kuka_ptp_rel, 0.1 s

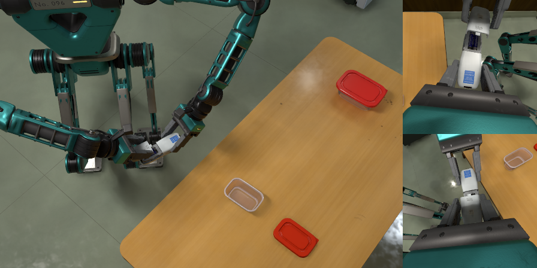R joints 75 1 -109 73 -53 40 -70, 363 175 181, -32 64 -70, 90 44 0, 46. L joints 29 83 -78 114 -60 16 -76, 324 258 138, 32 -63 -71, -89 -46 0, 51. Torso joints 7. Camera 1059 308 1367, -52 3 -85, 8 100 -1

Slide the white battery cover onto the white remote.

R: PTP_REL {A1 -0.81, A2 -0.83, A3 -0.04, A4 -1.25, A5 -0.12, A6 -0.04, A7 -0.43}
R: GRIP(36.6)
L: PTP_REL {A1 0.00, A2 -0.02, A3 -0.04, A4 0.08, A5 -0.24, A6 -0.08, A7 0.23}
L: GRIP(41.5)
